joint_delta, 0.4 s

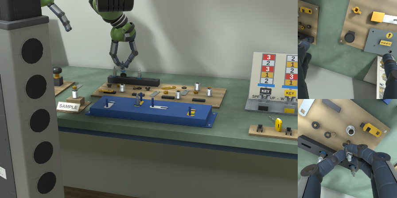R joints -52 4 80 -39 -80 -93, 383 61 96, -2 2 -100, -87 50 3, 1, tips 0 -11 144, 12 7 146, -12 7 146. L joints 14 -30 130 -31 -110 -77, 244 297 215, 8 -12 -99, -57 81 -15, 126, tips 0 75 145, 12 -74 147, -12 -74 147. Torso joints 833. Base. Camera -737 -1037 552, 70 62 -35, 65 -76 -1

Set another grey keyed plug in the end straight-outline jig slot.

R420334671501446559499t500504499i500497499m500496498 L499500500500500501500 B500500500
